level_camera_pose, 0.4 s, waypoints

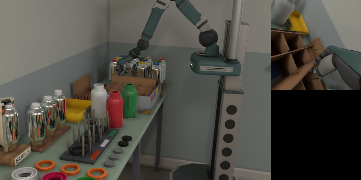R -66 524 2205, -7 97 23, -99 -5 -12, 3, tips 14 34 124, 16 59 125, 6 44 74. Base. Camera 689, 1 27 96, 100 -4 0
R483631801493597523401495488003t500500500i500500500m500500500 B500500500

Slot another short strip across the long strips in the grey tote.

R484635801494597523401496488005t501500500i499503501
